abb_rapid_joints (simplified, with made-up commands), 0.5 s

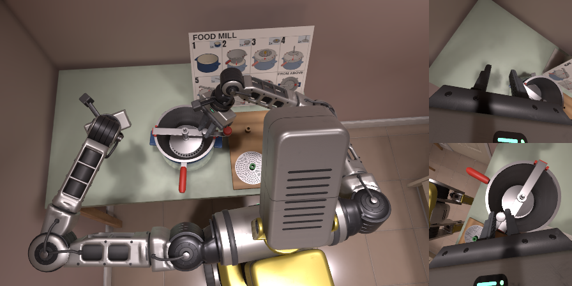R joints 74 2 -62 82 -90 94 -43, 388 119 200, -24 40 -88, 87 50 -1, 21. L joints 114 84 -98 119 -104 81 49, 445 390 257, 53 12 -84, 23 -97 1, 40. Torso joints 473. Base. Camera 3 175 1149, 34 -8 -94, -19 -98 1
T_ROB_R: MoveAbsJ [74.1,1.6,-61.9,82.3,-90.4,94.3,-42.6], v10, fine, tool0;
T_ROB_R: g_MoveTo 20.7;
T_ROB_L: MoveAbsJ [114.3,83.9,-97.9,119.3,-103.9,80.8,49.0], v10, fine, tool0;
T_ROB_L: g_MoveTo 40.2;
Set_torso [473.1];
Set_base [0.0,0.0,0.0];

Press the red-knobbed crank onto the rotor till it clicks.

T_ROB_R: MoveAbsJ [80.0,-12.6,-63.3,57.0,-90.8,92.5,-55.2], v300, fine, tool0;
T_ROB_R: g_MoveTo 0.5;
T_ROB_L: MoveAbsJ [113.5,84.9,-95.8,108.3,-103.1,80.0,39.2], v150, fine, tool0;
Set_base [-0.2,0.1,0.0];
